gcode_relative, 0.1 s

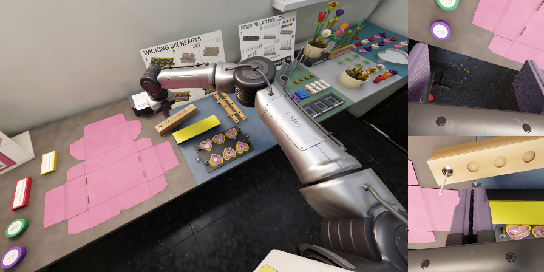R 662 -168 900, 0 0 -100, 6 -100 0, 1. L 621 407 1043, 0 0 -100, 0 -100 0, 94. Camera 215 -42 1400, 42 -32 -85, -61 -79 0

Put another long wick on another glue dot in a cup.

T1 G91 G1 X-19.6 Y-5.1 Z0.1 A0.1 B-0.2 C-0.8 S2.7
T2 G91 G1 X-0.1 Y0.0 Z0.0
